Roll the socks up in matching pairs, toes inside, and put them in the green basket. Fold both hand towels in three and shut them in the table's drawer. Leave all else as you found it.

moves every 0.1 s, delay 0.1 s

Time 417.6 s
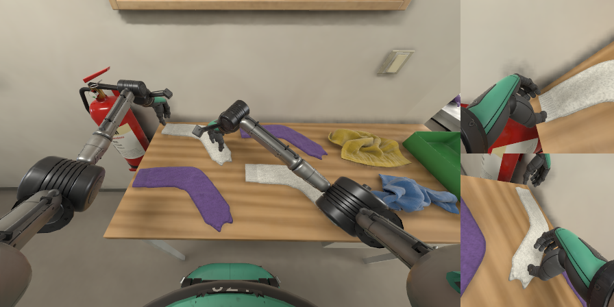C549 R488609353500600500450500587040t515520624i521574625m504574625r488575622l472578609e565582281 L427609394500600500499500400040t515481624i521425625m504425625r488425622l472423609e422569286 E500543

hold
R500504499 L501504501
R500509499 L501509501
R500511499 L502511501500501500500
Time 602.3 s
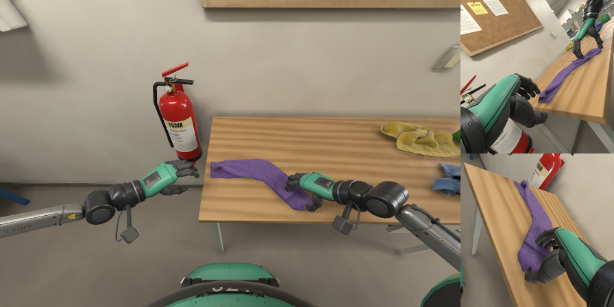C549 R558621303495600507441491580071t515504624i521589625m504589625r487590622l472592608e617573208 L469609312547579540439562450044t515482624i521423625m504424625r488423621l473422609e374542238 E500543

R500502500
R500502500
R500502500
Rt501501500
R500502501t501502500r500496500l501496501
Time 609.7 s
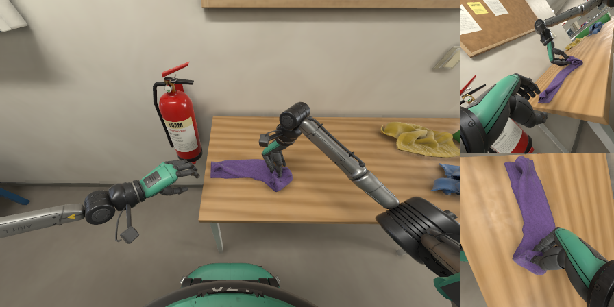C549 R542615323534582453452558566000t515540625i521554627m504552627r487547622l472548610e593581270 L469609312547579540439562450044t515482624i521423625m504424625r488423621l473422609e374542238 E500543

hold
hold
hold
hold
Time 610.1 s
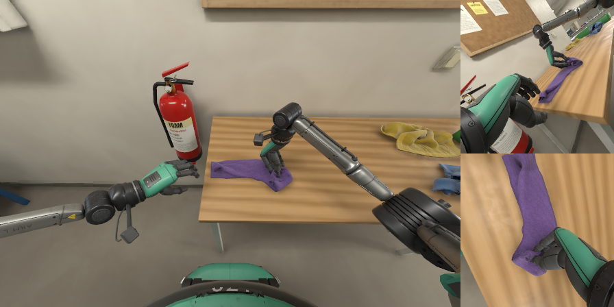C549 R542617324537578450454562563000t515540625i521554627m504552627r487547622l472548610e592579272 L469609312547579540439562450044t515482624i521423625m504424625r488423621l473422609e374542238 E500543

R499501501499500500500
R498503502498500499500
R497503502
R497503503499500499500
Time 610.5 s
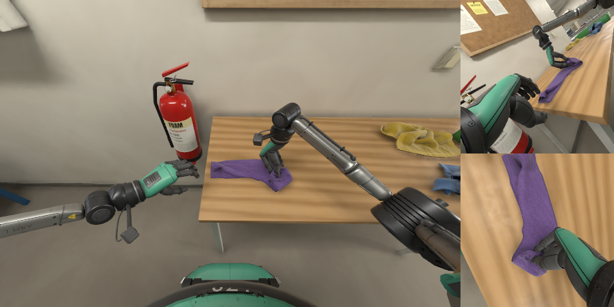C549 R542617324537578449454563562000t515540625i521554627m504552627r487547622l472548610e591579273 L469609312547579540439562450044t515482624i521423625m504424625r488423621l473422609e374542238 E500543

R498503503499499499500
R498503502498499499500
hold
hold
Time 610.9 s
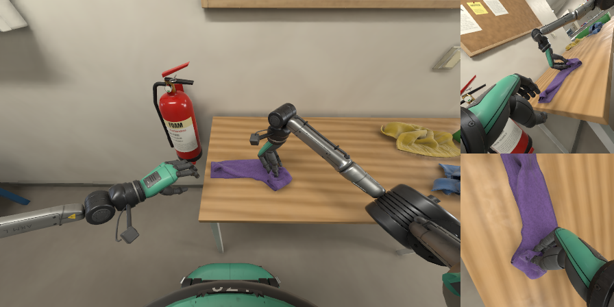C549 R541618325539576448454565561000t515540625i521554627m504552627r487547622l472548610e588579275 L469609312547579540439562450044t515482624i521423625m504424625r488423621l473422609e374542238 E500543

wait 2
Rt502519493i499488496m500493497r500501500l500501500
R500500501501501500500t501512496i500492497m500496498r500503500l500504500
R500499501t500499499i501505500m500505499r500508500l500510500
R500499500501500500500t500501499i500499499m500501499r500505500l500505500
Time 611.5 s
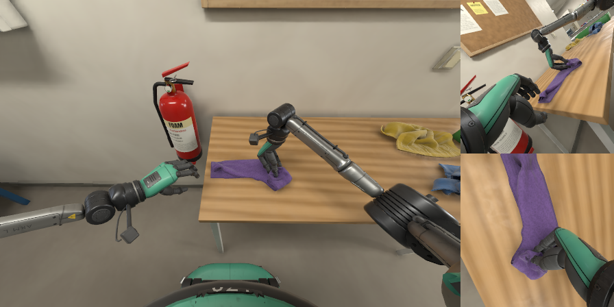C549 R541619326539576448455565561000t515539625i521553626m504552627r487548622l472550609e588579275 L469609312547579540439562450044t515482624i521423625m504424625r488423621l473422609e374542238 E500543

R500499500t500497499i500509500m500507499r500508500l500508500
R499499501501500501500t501500499i500505499m500501500r500502500l500501500
R499498502t501495499i500509497m500505500r500507500l500506500
R499497502501500501500t500498500i500502499m500501500r500502500l501502500
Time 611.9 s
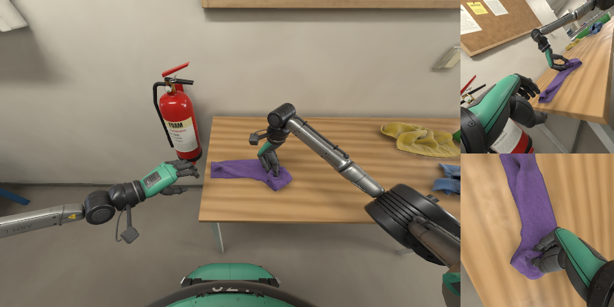C549 R540618326538577449454564562005t515537624i521557626m504557625r487556622l472558609e588579275 L469609312547579540439562450044t515482624i521423625m504424625r488423621l473422609e374542238 E500543

R499496503502500501500t500493500i500505500m500507500r500507500l500507500
R497494504503500502500t500496500i500502501m500504500r500504500
R495490507505500503500t500492500i500507500m500509500r500509500l500508500
R493486509506500504500t500497500i500502500m500503500r500503500l500503500
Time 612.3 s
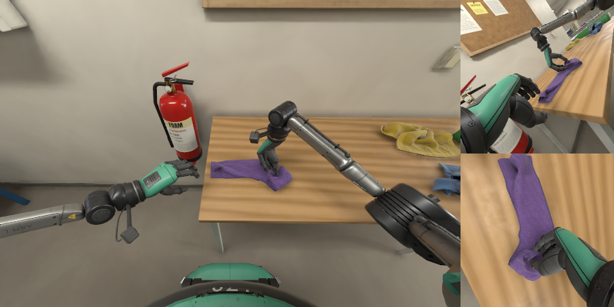C549 R540617327537579451453561564016t515532624i521562625m504562625r487562622l472565610e589579275 L469609312547579540439562450044t515482624i521423625m504424625r488423621l473422609e374542238 E500543

R495485507507500505500t500493500i500506500m500506500r500506500l500506500
R498485502509500507500t500498500i500502500m500502500r500502500l500502500
R502485497511500509500t500493500i500507500m500507500r500507500l500507500
R505485493513500510500t500498500i500503500m500502500r500503500l500503500
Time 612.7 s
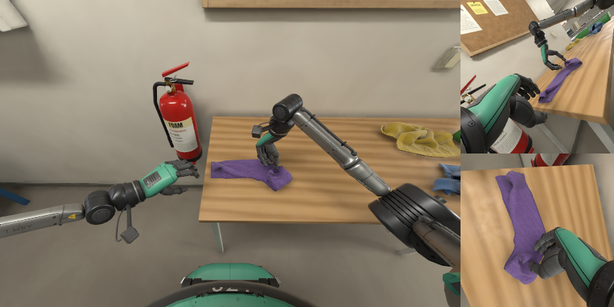C549 R537611330530587460449550570028t515525624i521568625m504568625r487569622l472571610e591579274 L469609312547579540439562450044t515482624i521423625m504424625r488423621l473422609e374542238 E500543

R507487491514500510500t500494500i500506500m500505500r500505500l500505500
R509490489514501510500t500497500i500502500m500502500r500502500
R510494488514500510500t500496500i500503500m500504500r500503500l501503500
R510498487513500511500i500502500r500502500l501502500
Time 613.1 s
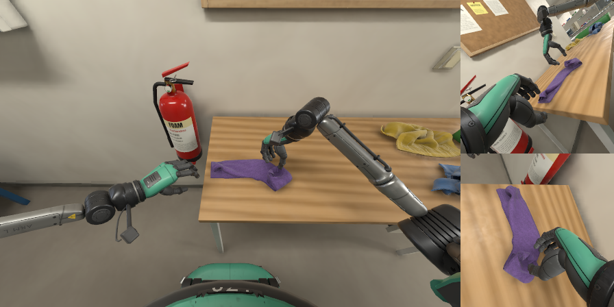C549 R539606328516596479444527578039t515520624i521574625m504573625r487574622l472576610e602580262 L469609312547579540439562450044t515482624i521423625m504424625r488423621l473422609e374542238 E500543

R512502485513500511500
R513505483514500510500t500499500i500501500m500501500r500501500l500501499
R514508482513500509500t500499500i500501500r500501500
R513509483511500508500
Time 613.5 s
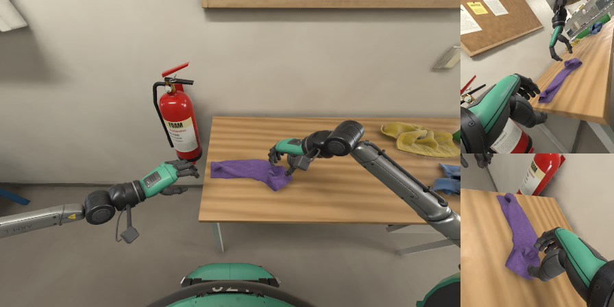C549 R544607322501600499441501581043t515518624i521576625m504576625r487576622l473578609e614577243 L469609312547579540439562450044t515482624i521423625m504424625r488423621l473422609e374542238 E500543

R510508487508500507500l500501500
R507507490506499505500
R504504495
R501501498
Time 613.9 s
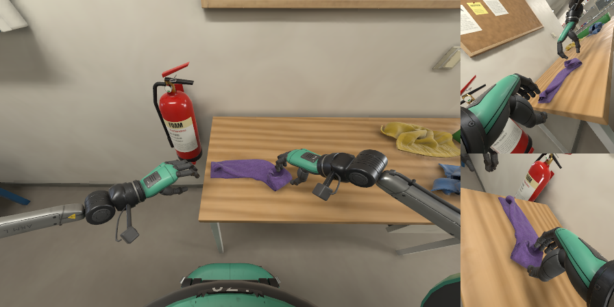C549 R548610317490599513442484580044t515518624i521576625m504576625r487577622l473579609e622568228 L469609312547579540439562450044t515482624i521423625m504424625r488423621l473422609e374542238 E500543

R500500500
hold
R500501500t500499500m500501500r500501500
R500506500501500500500
R500512500501500501500i500501500l500501500
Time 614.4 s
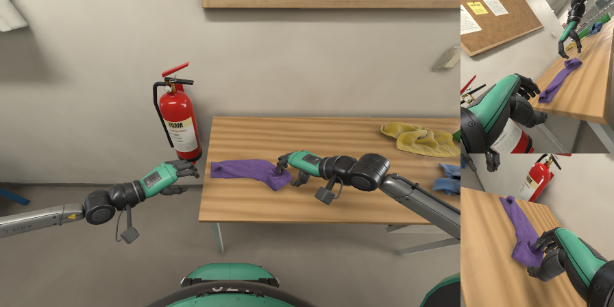C549 R548610316490599513442483580044t515518624i521576625m504576625r487577622l473579609e622568227 L469609312547579540439562450044t515482624i521423625m504424625r488423621l473422609e374542238 E500543

R500515500501500501500
R500515501t500499500r500501500
R499515500501500500500
R499513500502500501500
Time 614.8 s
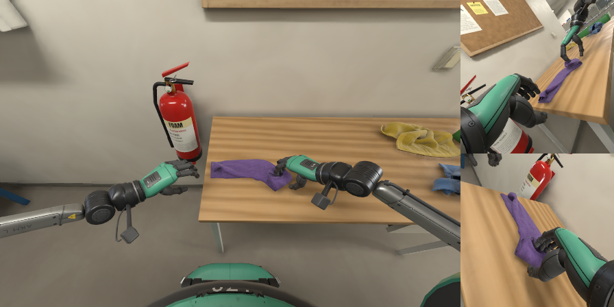C549 R548616317489598515442482579046t515517624i521577625m504577625r487578622l473580609e621570225 L469609312547579540439562450044t515482624i521423625m504424625r488423621l473422609e374542238 E500543

R500509500
hold
Rm500501500
hold
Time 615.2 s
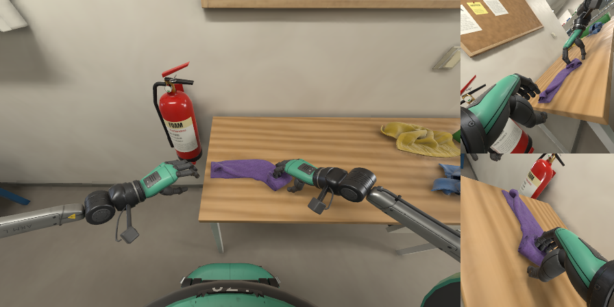C549 R548620317488598516442480579047t515516624i521577625m504578625r487578622l473580609e620572224 L469609312547579540439562450044t515482624i521423625m504424625r488423621l473422609e374542238 E500543

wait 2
Rm501500500
R500501500
hold
R500501500
R500501500
hold
R500501500m499500500
Rt501502500i500499500m499498500r500498500l500498500
R499502501t501504500i500498500m500499500r500494500l500494500
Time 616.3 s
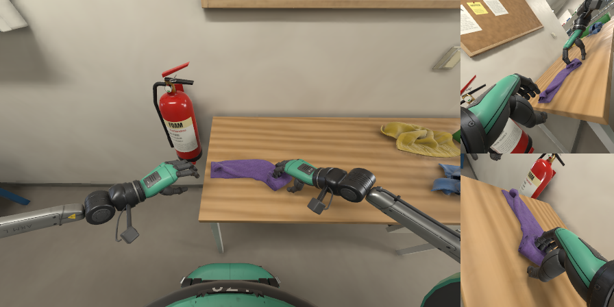C549 R548620317488598516442480579047t514516624i521577625m504578625r487578622l473580609e620572224 L469609312547579540439562450044t515482624i521423625m504424625r488423621l473422609e374542238 E500543

R499501501501500501500t501510499i500495500m500498500
R499501501502500501500t501515498i500493499m500496499r500496500l500496500
R499501501502500501500t501514498i500492499m500495499r500497500l500497500
R499501501502500501500t501512498i500492499m500494500r500496500l500496500
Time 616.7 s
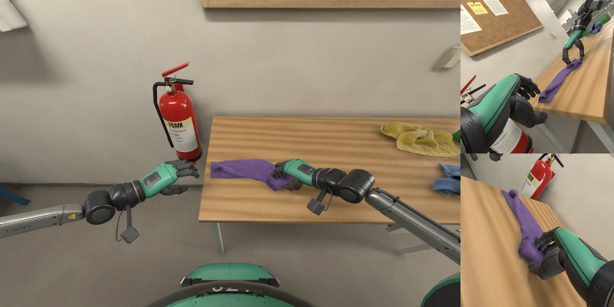C549 R547620318487597518442478579030t516528623i521571625m504574625r487572622l472574609e620573224 L469609312547579540439562450044t515482624i521423625m504424625r488423621l473422609e374542238 E500543

R499500501502500502500t499493502i500500501m500498501r500499500l500499500
R499501501502500502500t499494502i500501501m500501501r500496500l500497500
R500501501502500501500t500501500i500498500m500499500r500496500l500497500
R499501502502500501500t501509498i500495499m500498499
